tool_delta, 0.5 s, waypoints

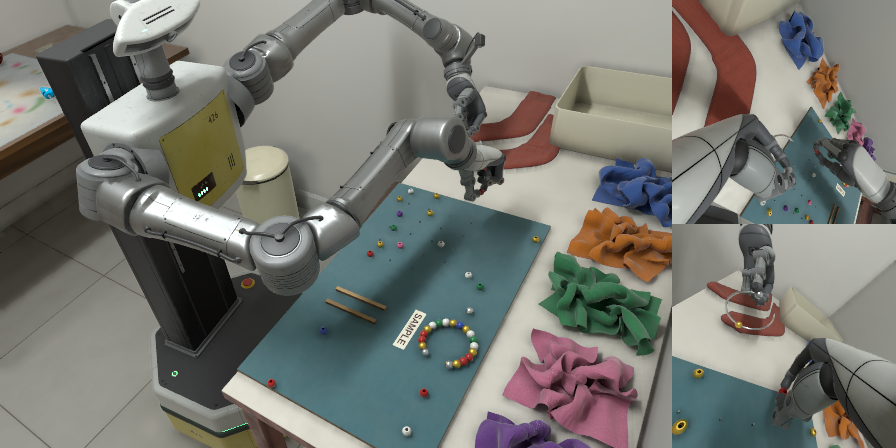R 230 709 889, 13 99 -1, 78 -10 62, 0, tips 18 39 122, 19 63 123, 7 48 70, -11 44 62. L 212 646 1043, -44 17 -88, -59 -80 14, 1, tips 17 -39 134, 17 -63 135, 7 -49 68, -11 -47 60. Camera 786, -7 65 76, 99 11 0

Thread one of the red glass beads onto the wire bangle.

R565546445472471512500t500507498i501494497m500500498r500502498 L500500500500500500499t506485495i502516494m500500500r500500500
